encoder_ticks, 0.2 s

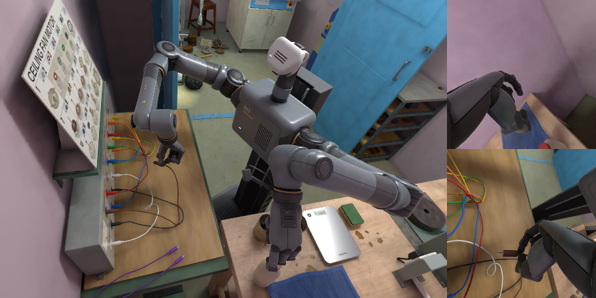R joints 95 64 -87 101 -67 84 37, 485 -92 186, 46 22 -86, -84 -19 -50, 0, tips 17 34 108, 24 50 109, 6 44 70, -13 41 62. L joints 103 105 -70 111 -107 106 -111, 471 387 384, 3 15 -99, -61 -78 -13, 18, tips 18 -22 107, 26 -70 109, 6 -44 75, -13 -40 67. Torso joints 645. Base. Camera 754 423 951, -50 -45 -74, -78 61 16
3130,2782,1062,3202,1291,3003,2469,0,17,34,108,24,50,109,6,44,70,-13,41,62,3217,3241,1254,3310,830,3249,787,18,18,-22,107,26,-70,109,6,-44,75,-13,-40,67,645,0,0,2048

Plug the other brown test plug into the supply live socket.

3117,2800,1058,3194,1184,2949,2358,0,18,39,106,24,47,107,6,44,70,-13,41,62,3217,3241,1254,3309,830,3248,788,19,18,-22,107,26,-71,109,6,-44,74,-13,-40,67,646,0,0,2048
